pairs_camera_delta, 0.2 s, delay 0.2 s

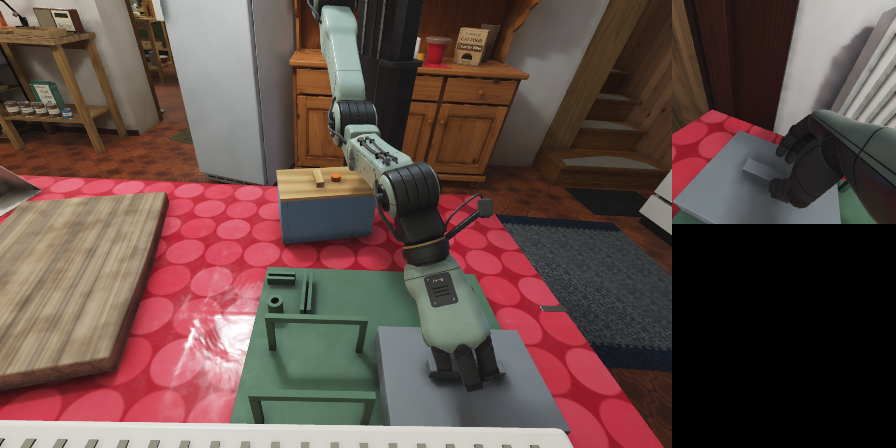R 199 194 465, 34 75 57, 0 60 -80, 35, tips 19 29 148, 31 83 150, 9 83 150, -14 49 80. Base. Camera 539, 5 -80 -60

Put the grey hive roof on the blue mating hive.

position x=+4 y=+27 z=+21 rotation rx=-0.1 ry=+0.0 rz=+0.0 grip=-1 thumb thumb_x=+0 thumb_y=+1 thumb_z=+0 index index_x=-1 index_y=+0 index_z=+0 middle middle_x=+0 middle_y=+0 middle_z=+0 ring ring_x=+0 ring_y=+0 ring_z=+0 | base forward=+0 left=+0 turn_left=+0.0
